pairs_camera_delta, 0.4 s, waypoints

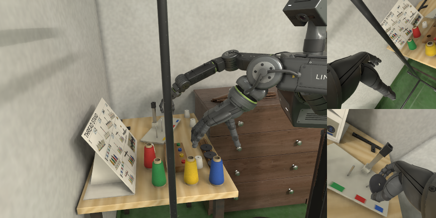R 23 13 1374, 6 94 35, -91 -9 41, 50, tips 12 6 105, 20 69 106, 6 68 105, -8 34 50, -18 34 45. L 130 81 581, 6 93 35, 97 3 -24, 81, tips 13 10 103, 18 -89 104, 3 -89 105, -11 -90 102, -24 -88 86. Base. Camera 605, -6 -93 -35

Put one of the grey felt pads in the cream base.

R: position x=-9 y=+4 z=+6 rotation rx=+0.5 ry=+0.0 rz=+0.6 grip=-14 thumb thumb_x=+1 thumb_y=+5 thumb_z=+0 index index_x=+0 index_y=-2 index_z=+0 middle middle_x=+0 middle_y=-4 middle_z=+0 ring ring_x=+0 ring_y=+0 ring_z=+0 little little_x=+0 little_y=+0 little_z=+0 | L: position x=+1 y=+0 z=-1 | base forward=+0 left=+0 turn_left=+0.0
